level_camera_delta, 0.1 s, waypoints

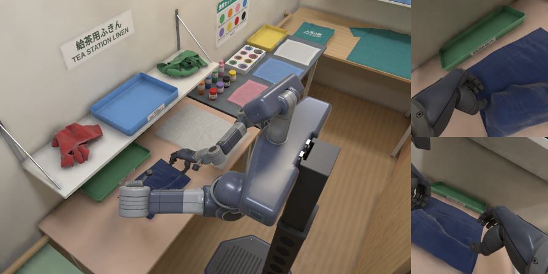R -131 1192 947, -42 91 -2, -76 -34 56, 51, tips 15 14 125, 21 80 125, 4 79 125, -13 80 122, -28 82 110. L -303 1253 795, 27 96 2, 79 -21 -58, 22, tips 16 -28 124, 21 -67 126, 4 -65 125, -12 -63 121, -28 -66 110. Base. Camera 1279, 0 72 69, 100 0 0

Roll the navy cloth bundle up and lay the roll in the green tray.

R499500500500500500499t500500500r500500500l500500500 L498499502501500501503t500503500i500500500m501498500r499496500l500497500 B500500500
